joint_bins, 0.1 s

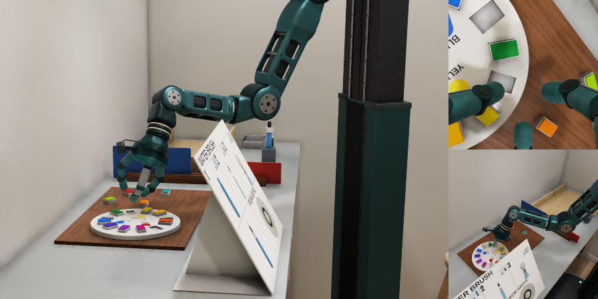R joints -11 21 81 20 -75 102, 578 87 74, 33 -27 -91, -19 -96 21, 41, tips 0 -29 152, 24 14 152, -25 14 152. Torso joints 731. Camera 887 1880 567, -28 -94 -21, -96 29 1

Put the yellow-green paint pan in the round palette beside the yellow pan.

135 127 127 125 135 122 72 128 128 128 128 128 128 128 128 128 128
